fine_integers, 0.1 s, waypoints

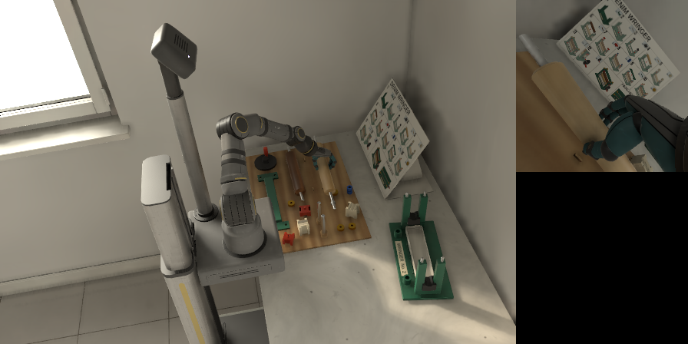R 410 361 835, 0 0 -100, 100 -1 0, 36, tips 13 13 105, 19 62 105, 4 62 105. Base. Camera 102 -1190 2283, 2 74 -67, 98 -14 -12
41029,36086,83509,22279,22089,2,3638,1343,1258,10455,1912,6158,10505,411,6154,10521,0,0,0

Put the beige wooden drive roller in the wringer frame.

43300,31143,85639,22201,22236,47,2191,1605,4660,9331,1740,4003,9810,416,4857,10091,8,7,1
